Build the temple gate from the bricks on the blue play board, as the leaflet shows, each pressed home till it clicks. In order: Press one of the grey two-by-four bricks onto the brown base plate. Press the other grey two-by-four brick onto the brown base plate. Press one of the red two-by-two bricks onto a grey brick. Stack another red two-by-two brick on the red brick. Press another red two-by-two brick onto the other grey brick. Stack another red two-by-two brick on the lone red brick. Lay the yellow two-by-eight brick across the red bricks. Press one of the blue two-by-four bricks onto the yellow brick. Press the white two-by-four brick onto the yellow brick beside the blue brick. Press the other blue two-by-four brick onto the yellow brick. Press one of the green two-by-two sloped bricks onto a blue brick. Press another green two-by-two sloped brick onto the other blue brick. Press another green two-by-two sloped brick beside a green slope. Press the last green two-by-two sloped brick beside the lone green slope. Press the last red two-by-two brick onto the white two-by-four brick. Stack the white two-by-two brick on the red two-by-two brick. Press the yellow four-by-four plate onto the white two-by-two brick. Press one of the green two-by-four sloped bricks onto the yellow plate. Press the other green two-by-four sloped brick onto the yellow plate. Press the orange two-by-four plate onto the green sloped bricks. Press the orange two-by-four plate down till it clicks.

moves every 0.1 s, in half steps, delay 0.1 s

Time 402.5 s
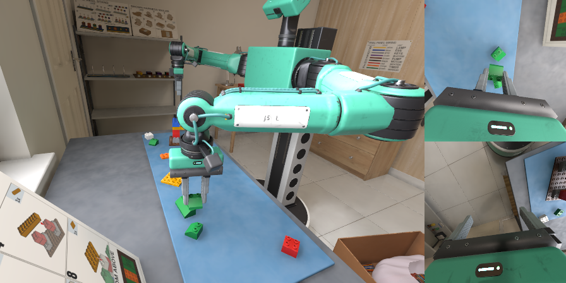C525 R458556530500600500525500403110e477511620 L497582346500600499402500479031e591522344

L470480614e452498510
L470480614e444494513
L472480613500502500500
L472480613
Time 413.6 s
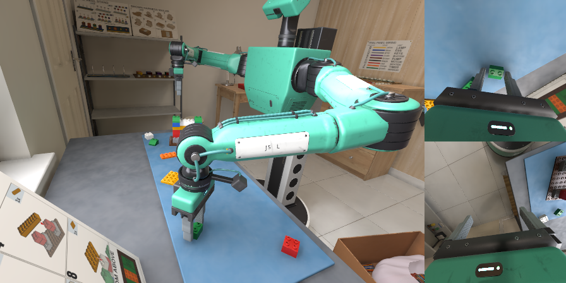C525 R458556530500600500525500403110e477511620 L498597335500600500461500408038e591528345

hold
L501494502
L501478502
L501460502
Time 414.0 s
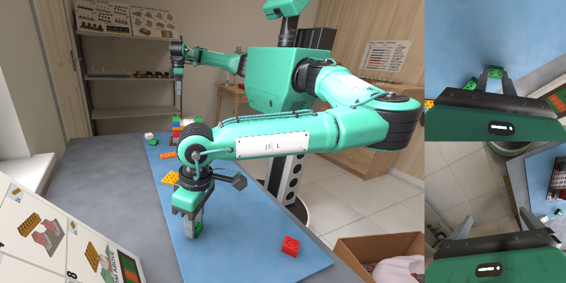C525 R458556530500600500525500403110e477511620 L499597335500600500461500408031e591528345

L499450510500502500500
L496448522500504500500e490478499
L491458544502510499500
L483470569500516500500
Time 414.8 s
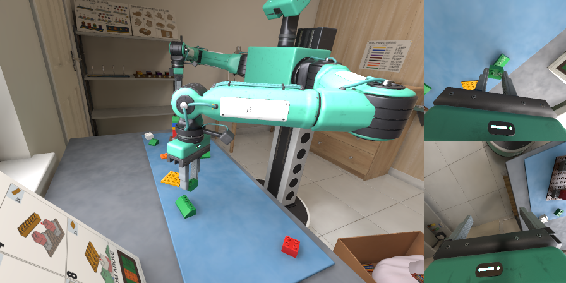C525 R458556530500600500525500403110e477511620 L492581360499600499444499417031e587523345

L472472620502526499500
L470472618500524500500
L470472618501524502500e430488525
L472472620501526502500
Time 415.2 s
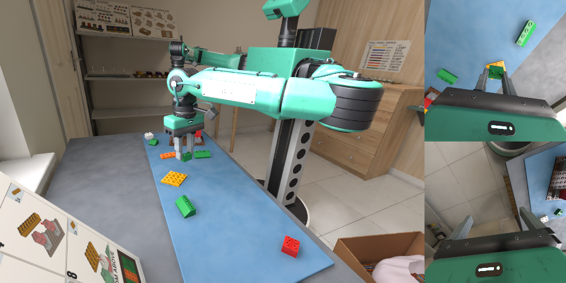C525 R458556530500600500525500403110e477511620 L486575387499600499429499429031e574521349

L472472617500526500500
L472472617500526500500
L470472618502526499500e420486549
L472470620503526501500e418482554
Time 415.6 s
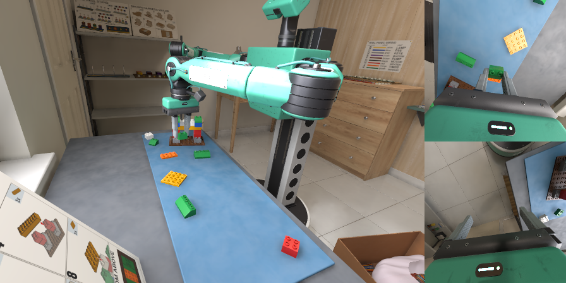C525 R458556530500600500525500403110e477511620 L479569413499600500417499445031e557519356

L472470617501526502500
L472472617501526502500
L472472617501524502500
L473474614500524500500e428484576
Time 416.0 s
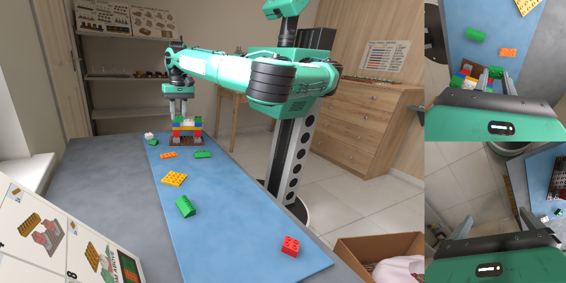C525 R458556530500600500525500403110e477511620 L473563440499600500407500463031e540515370

L475474608500524500500e437482575
L478478596501522502500e447490572
L484492573501516502500e461496557
L491508547501510502500
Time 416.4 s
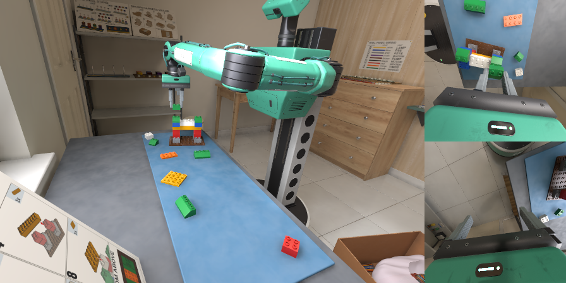C525 R458556530500600500525500403110e477511620 L467558463500600500402500479031e525512387

L497524524501506502500
L501532509
L501522502
hold
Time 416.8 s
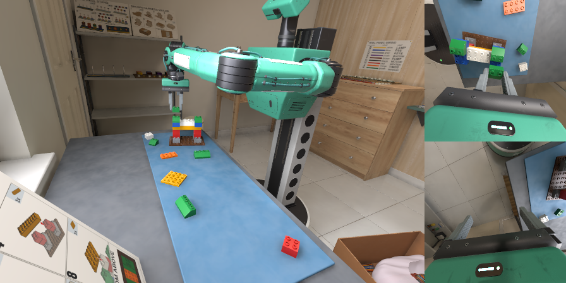C525 R458556530500600500525500403110e477511619 L466564468499600500401499483031e522514392

hold
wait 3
L503498498
L505498497
hold
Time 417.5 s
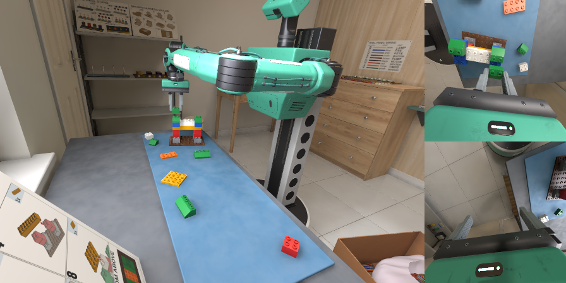C525 R458556530500600500525500403110e477511619 L466564468499600501401499483031e522514392

hold
hold
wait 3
L503510498
L503520498
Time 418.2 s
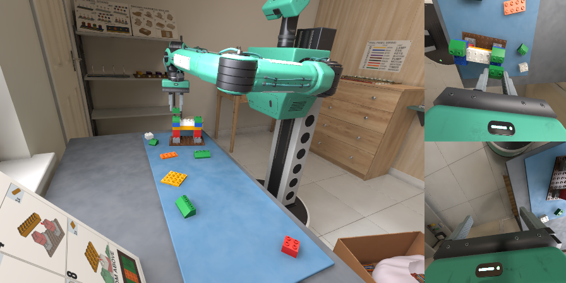C525 R458556530500600500525500403110e477511619 L466564468499600501401499483031e522514392

L502522496
L502520496500500500500
L503516498
L503512498
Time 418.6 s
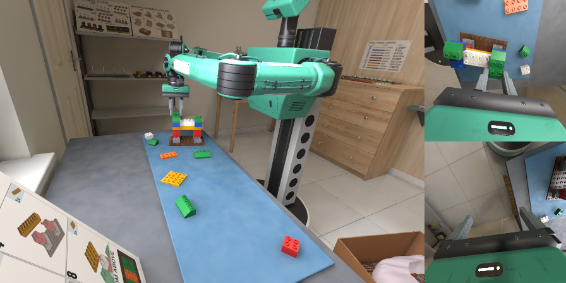C525 R458556530500600500525500403110e477511619 L466569467499600500401499483031e522517391

L503508498
L502506499
hold
hold
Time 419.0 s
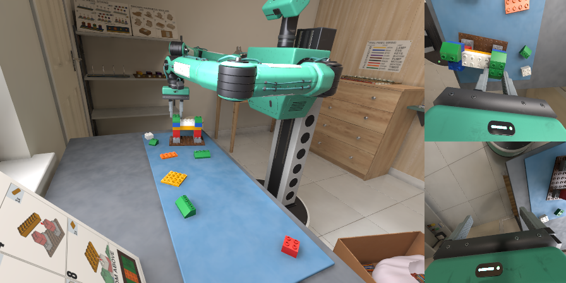C525 R458556530500600500525500403110e477511619 L466571467499600501401499483031e522519391

L501500502
hold
L500500500
L499500498
L502500496
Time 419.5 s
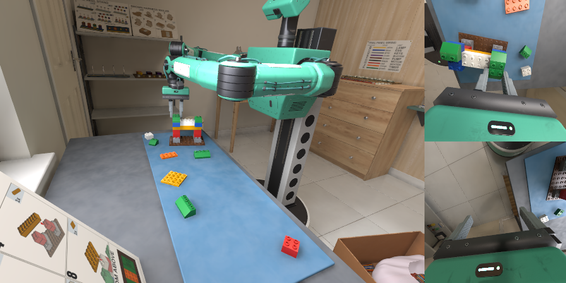C525 R458556530500600500525500403110e477511619 L466571467500600500401500483031e522519391

L504500495
L505500497
L506500501
L504500502
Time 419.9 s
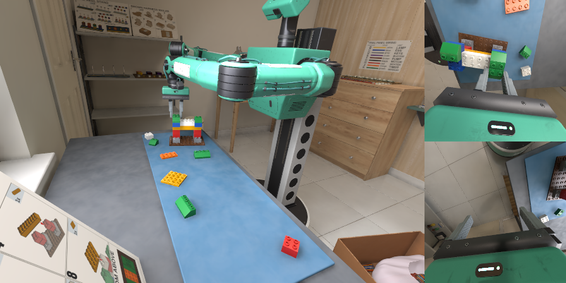C525 R458556530500600500525500403110e477511620 L466571467499600501401499483031e522519391

L501500502
L503502501
L502506499
L502514499
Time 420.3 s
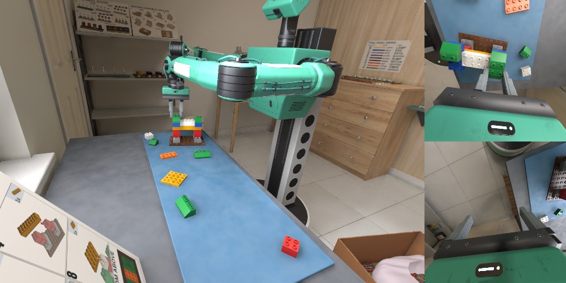C525 R458556530500600500525500403110e477511619 L466571467499600500401499483031e522519391

L503522498
L503520498
hold
hold
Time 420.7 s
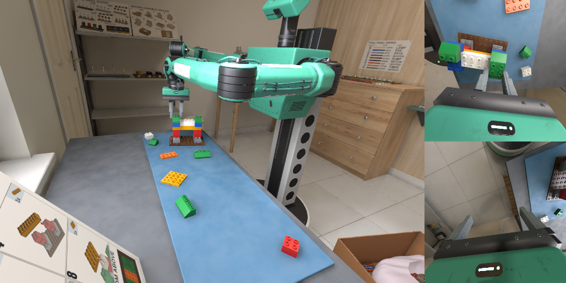C525 R458556530500600500525500403110e477511619 L466572467499600500401499483031e522519391

L502508499
L502500499500500500500
L503498498
L503498498500500500511
hold
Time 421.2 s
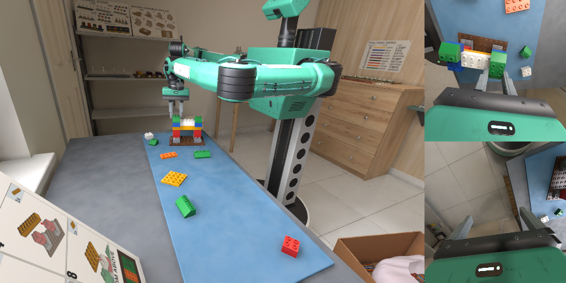C525 R458556530500600500525500403110e477511619 L466572467499600501401499483031e522520391

hold
hold
L503496501
L503480501e496486505
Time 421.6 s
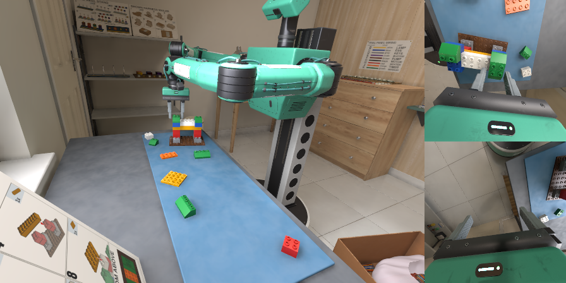C525 R458556530500600500525500403110e477511619 L467572467499600500401499483042e522519391

L502464499e498476504
L499460498500492500500
L498464497500484500500
L493476493500472500500
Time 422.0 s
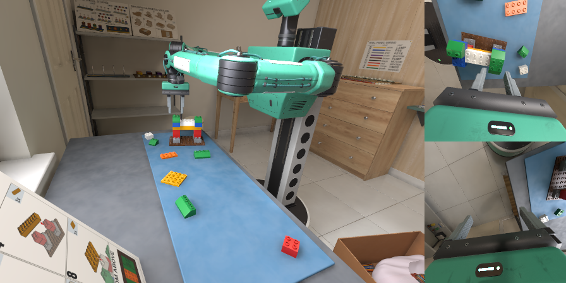C525 R458556530500600500525500403110e477511620 L466565467499600500402499479042e522515391

L489490491500458500503
L485500488500444500500
L484502487498432501500e499496503
L483500485498428501500
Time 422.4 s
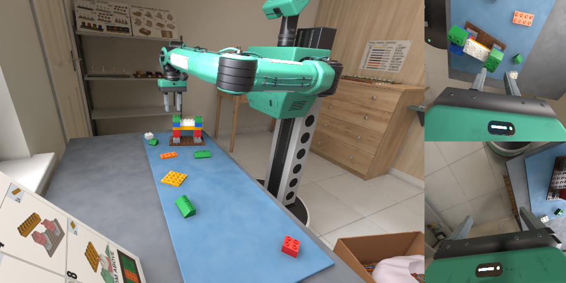C525 R458556530500600500525500403110e477511620 L463563465500600500416500445042e522514392

L480498484500428500500
L480500484501428502500
L481502486501428502500
L481500486500428500500e496498508
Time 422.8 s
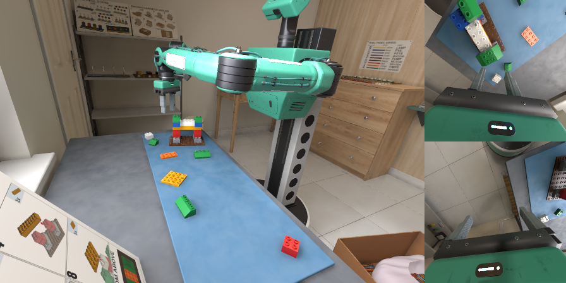C525 R458556530500600500525500403110e477511619 L458564462499600500458499409045e521514392

L480500484500428500500e496494508
L482500483498428501500
L483502485498428501500
L481502486500428500500
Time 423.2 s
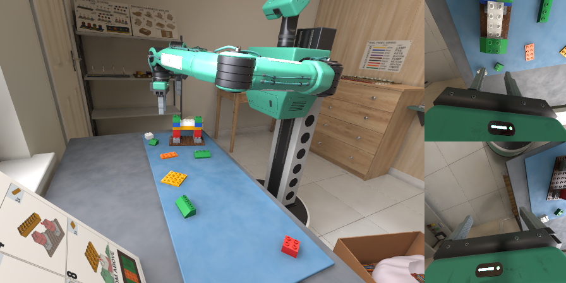C525 R458556530500600500525500403110e477511620 L453564458500600499513499401045e521513393

L480500484501428502500
L482500483501430502500e494496509
L483502485500430500500
L481506486498430501500
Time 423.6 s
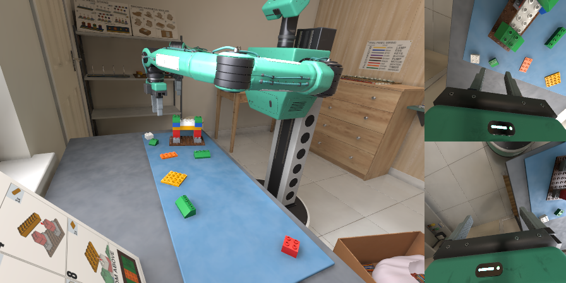C525 R458556530500600500525500403110e477511619 L448565455500600500563500423045e520513395

L481512486499434503500
L487528487501446502500
L492544491500458500500
L494560494500470500500e497528507
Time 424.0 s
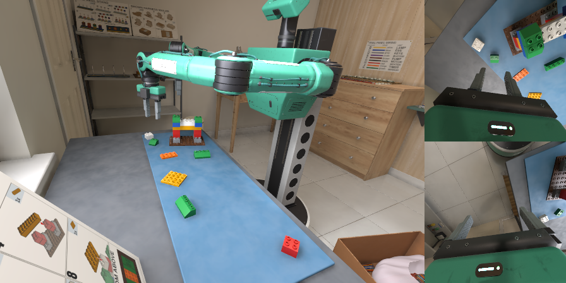C525 R458556530500600500525500403110e477511619 L444570453500600500591500459045e519516396

L496568498499480503500
L501558497
L503542498500498500500
L503520498
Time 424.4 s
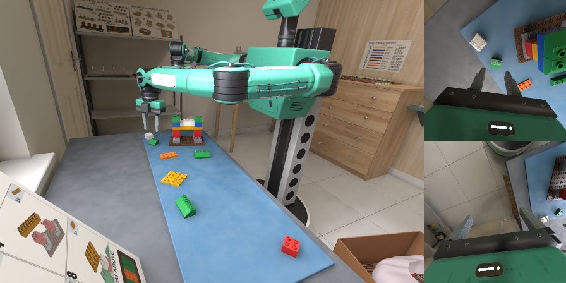C525 R458556530500600500525500403110e477511619 L443584452500600500596500471045e519522397

L502504499
hold
L503498501
hold
hold
hold
L503498501
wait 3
L504510499
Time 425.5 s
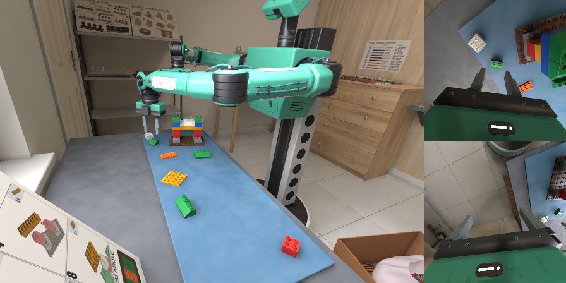C525 R458556530500600500525500403110e477511620 L443586452500600500596500471045e519524397

L506524501
L504536499
L504540499
L504538499
